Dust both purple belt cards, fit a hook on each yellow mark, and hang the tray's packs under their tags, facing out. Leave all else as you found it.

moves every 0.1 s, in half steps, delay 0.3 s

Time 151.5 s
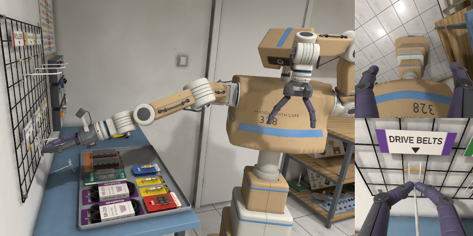C516 R410583418410530467466500594000t500493646i500509647e524540456 L607561453500600500400500510126t500575646i500426647e661492479

R491496498502502494500
R486498495502504491500
R484500494501504490500
R487500497
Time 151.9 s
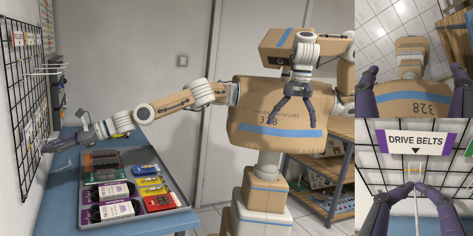C516 R409583418410532469467500594000t500493646i500509647e523540457 L607561453500600500400500510126t500575646i500426647e661492479

R493498499
R500500500500500500500
R503504503
R504510504499500504500
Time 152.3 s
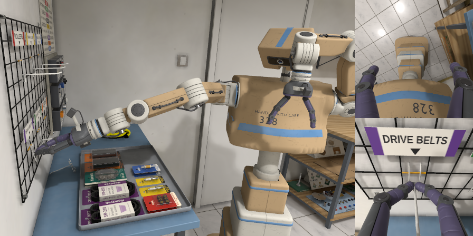C516 R406584416411536471469501595000t500493646i500509647e518541459 L606561453500600500400500510126t500575646i500426647e661492479

R504512504496500507500
R503512503495500512500
R503512503494500516500
R501510501494500516500
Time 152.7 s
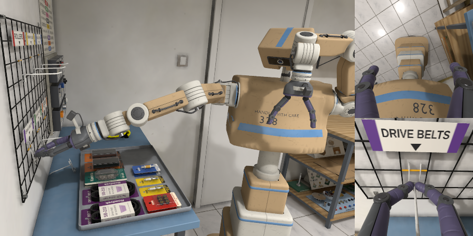C516 R406586416411533470469501595000t500493646i500509647e519544459 L607561453500600500400500510126t500575646i500426647e661492479

R503506503495500512500
hold
R504496504500500503500
R503496503
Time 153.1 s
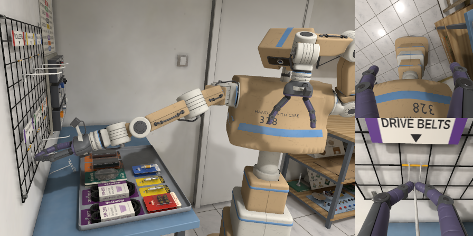C516 R405589416408524469469501595000t500493646i500509647e519550458 L607561453500600500400500510126t500575646i500426647e661492479

hold
R503496503
Rt500503499i500495498
Rt500501500i500498500
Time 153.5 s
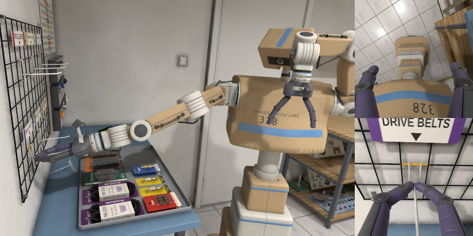C516 R406589416408522469469501595000t500493646i500509647e520552458 L607561453500600500400500510126t500575646i500426647e661492479

Rt500499500i500501500
Rt500497500i500503500
Rt500495499i500505499
Rt500490499i500509499
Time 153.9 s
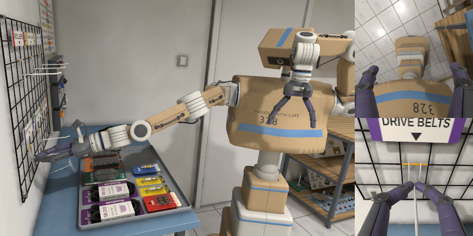C516 R406589416407522469469501595001t500492647i500510647e520552458 L607561453500600500400500510126t500575646i500426647e661492479

Rt500492500i500505500
Rt500496500
hold
hold
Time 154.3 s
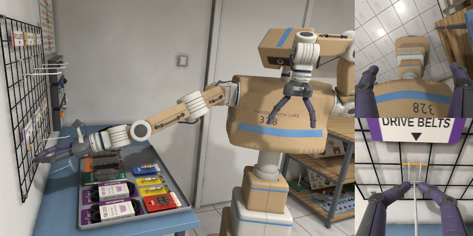C516 R406589416408522469469501595017t500483646i500517646e520552458 L607561453500600500400500510126t500575646i500426647e661492479

R509496505
R519496509
R535494515e526480489
R554494521
R574494528
R584498535497502497500
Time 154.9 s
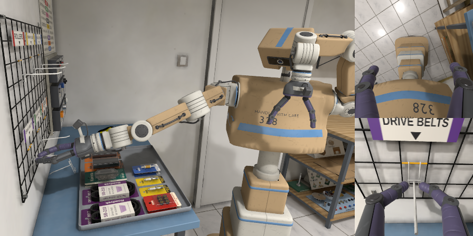C516 R408589417408522469469501595018t500483646i500517647e523549456 L607561453500600500400500510126t500575646i500426647e661492479

R581500545490506491500e570474485
R568504555479510484500e556474491
R547508568462518474500e534472498
R527512578448524465500e506462505
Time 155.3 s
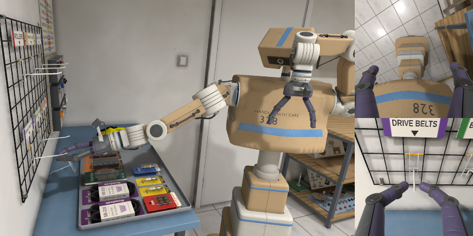C516 R423589423408523469469503595018t500483646i500517647e539542452 L607561453500600500400500510126t500575646i500426647e661492479

R512518583441530458500
R505518588436534454500
R502518588436540454500
R504518586439542457500
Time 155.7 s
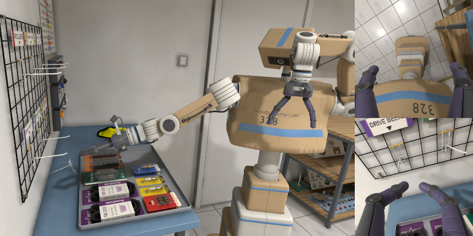C516 R432592438410534473486537592018t500483646i500517647e541534453 L607561453500600500400500510126t500575646i500426647e661492479

R504518586441544458500e431430557
R502518588442546457500e425436567
R501520586444550458500e430448569
R502518588445554459500e435456573
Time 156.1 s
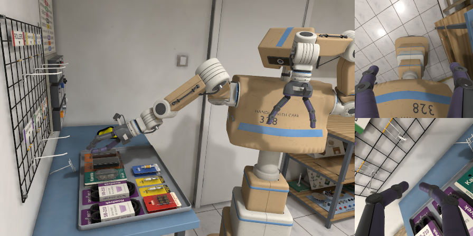C516 R433598456416550478528573562018t500483646i500517647e528519462 L607561453500600500400500510126t500575646i500426647e661492479

R502518588448558462500e438464576
R502518588450560463500e442470577
R504520586453562466500e449480575
R502520588455566466500e454486576
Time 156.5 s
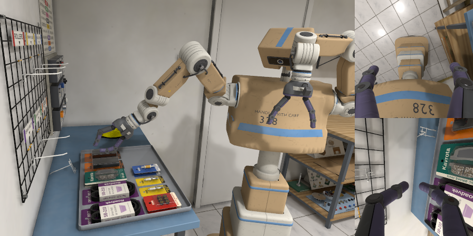C516 R433603475427566484565575511018t500483646i500517647e514508478 L607561453500600500400500510126t500575646i500426647e661492479

R501520589460570467500e459492573
R501518589461572468500e463500563
R501520589464574471500e470512540
R502520588466574472500e470522522
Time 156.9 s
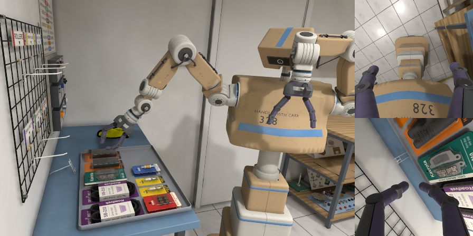C516 R433608493439579490573551454018t500483646i500517647e505504494 L607561453500600500400500510126t500575646i500426647e661492479

R502518585472576475500e470526519
R502518585476576476500e469528526
R502518579479570479500e469530526
R501514568482560484500e473530524
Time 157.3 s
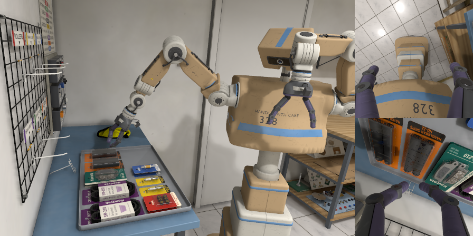C516 R434614512454589498542519411018t500483646i500517647e498507502 L607561453500600500400500510126t500575646i500426647e661492479

R501508547488544489500e480522522
R503504530494528492500e487518512
R502500515498514496500e492512503
R502498507499504499500e494508500
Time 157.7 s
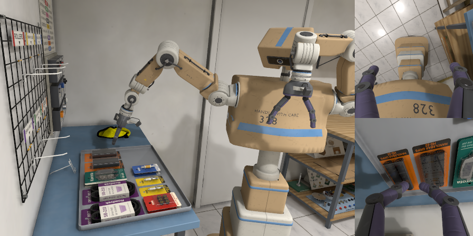C516 R434618528468595503496502400018t500483646i500517647e493513507 L607561453500600500400500510126t500575646i500426647e661492479

hold
hold
hold
hold
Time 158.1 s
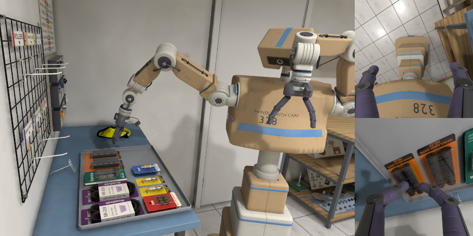C516 R434619530471596504487500401018t500483646i500517647e492514508 L607561453500600500400500510126t500575646i500426647e661492479

R503498500
hold
hold
hold
B499499502
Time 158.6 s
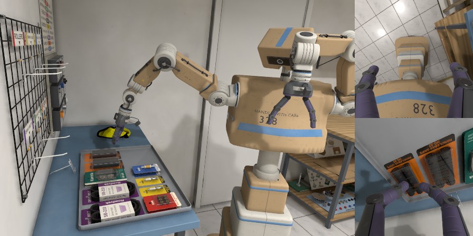C516 R434619530471596504488500401018t500483646i500517647e492514507 L607561453500600500400500510126t500575646i500426647e661492479

B494496508
B486491515
B479485523
R500498506 B473481531
B468477538
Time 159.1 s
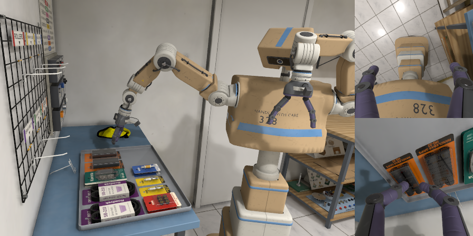C516 R433619528471596503489500401018t500483646i500517647e491514508 L607561454500600500400500508126t500575646i500426647e660492483

B464473542
B459470547
B457469550
B457468550
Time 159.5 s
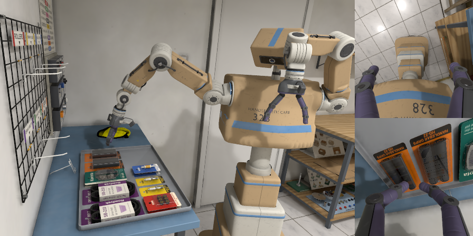C516 R426619523471596500499500400018t500483646i500517647e485514507 L605561466500600500400500498126t500575646i500426647e656492501

B457468549
B458469549
B460471546
B464474541
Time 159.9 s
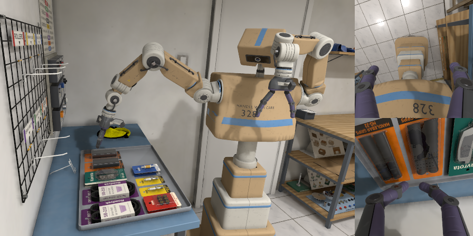C516 R415619513471596496514500401018t500483646i500517647e476514506 L602561483500600500401500484126t500575646i500426647e646492525

B470478535
B476483528
B482487521
B489492513
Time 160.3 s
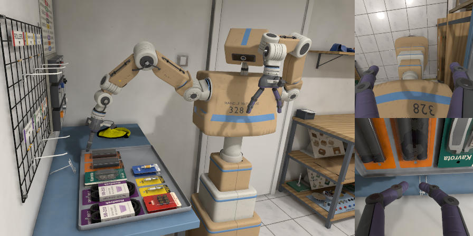C516 R407619503472596492526500404018t500483646i500517647e470514504 L596561498500600500404500471126t500575646i500426647e636492544

hold
hold
R494496498
R480498493
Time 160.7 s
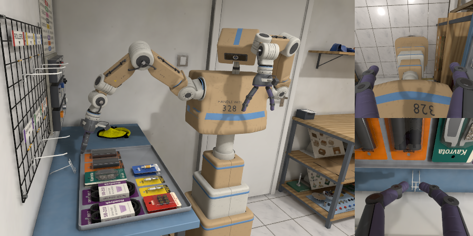C516 R405619498472596491532500405018t500483646i500517647e468514503 L593561503500600500406500466126t500575646i500426647e632492550

R460502488
R448504483
R445504478
R448508478
